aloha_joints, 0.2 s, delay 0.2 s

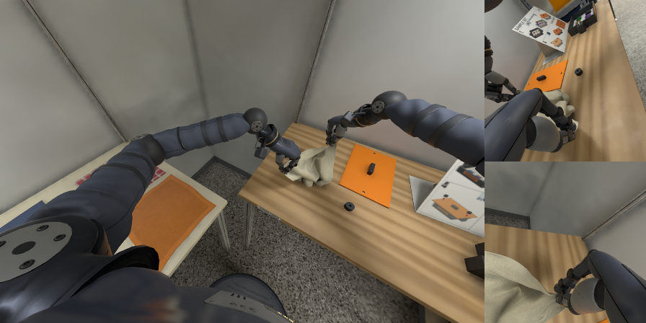R joints 94 29 -101 65 98 -50 -3, 694 -134 147, -5 -4 -100, 79 61 -6, 0, tips 13 37 125, 23 47 125, 7 50 126, -10 43 56, -22 42 51. L joints 66 32 -68 100 81 -61 -16, 514 6 122, 2 -8 -100, -25 96 -9, 0, tips 15 -38 125, 23 -47 125, 8 -49 126, -10 -43 56, -22 -42 51. Torso joints 714. Base. Head 20 49. Camera 124 27 573, 62 23 -75, 34 -94 0
[1.145, 0.563, -1.182, 1.743, 1.421, -1.059, -0.271, 0.00, 0.015, -0.038, 0.125, 0.023, -0.047, 0.125, 0.008, -0.049, 0.126, -0.010, -0.043, 0.056, -0.022, -0.042, 0.051, 1.643, 0.501, -1.762, 1.138, 1.717, -0.874, -0.050, 0.00, 0.013, 0.037, 0.125, 0.023, 0.047, 0.125, 0.007, 0.050, 0.126, -0.010, 0.043, 0.056, -0.022, 0.042, 0.051, 0.714, 0.000, 0.000, 0.000, 0.350, 0.848]

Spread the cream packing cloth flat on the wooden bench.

[1.310, 0.436, -1.139, 1.759, 1.539, -1.237, -0.221, 0.00, 0.016, -0.053, 0.120, 0.022, -0.043, 0.123, 0.006, -0.041, 0.123, -0.010, -0.043, 0.056, -0.021, -0.041, 0.051, 1.721, 0.571, -1.685, 1.151, 1.838, -0.995, -0.240, 0.00, 0.016, 0.054, 0.120, 0.022, 0.042, 0.123, 0.006, 0.043, 0.123, -0.010, 0.043, 0.056, -0.021, 0.041, 0.052, 0.714, 0.000, 0.000, 0.001, 0.350, 0.848]
